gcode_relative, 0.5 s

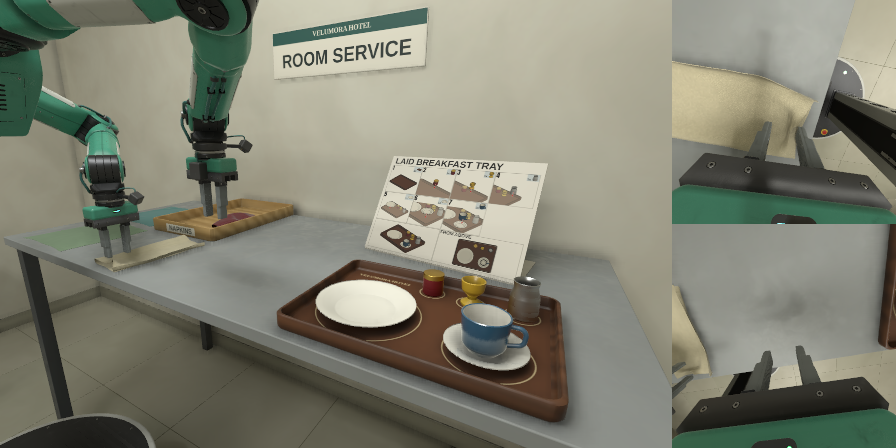R 342 -368 162, 0 1 -100, 0 -100 -1, 35. L 271 -68 38, -1 0 -100, -100 -1 1, 36. Base. Camera -182 -993 335, 83 49 -25, 51 -86 0

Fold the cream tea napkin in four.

T2 G91 G1 X10.9 Y-7.9 Z3.0 A0.0 B0.0 C0.0 S36.0
